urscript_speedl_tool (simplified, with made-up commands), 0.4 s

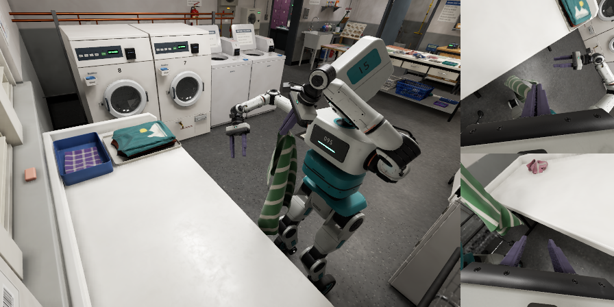R 88 742 1061, 6 65 -75, -83 45 33, 58. L 227 437 800, -22 91 35, -17 -39 90, 3. Base. Camera 1731, 3 57 82, 100 -6 0

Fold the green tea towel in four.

right: speedl(in_tool([0.000, 0.000, 0.000, 0.00, 0.00, 0.00]), a=5)
right: rq_move(140)
left: speedl(in_tool([-0.007, -0.004, -0.003, 0.18, 0.00, -0.58]), a=5)
left: rq_move(251)
set_base([0.000, 0.000, 0.000])
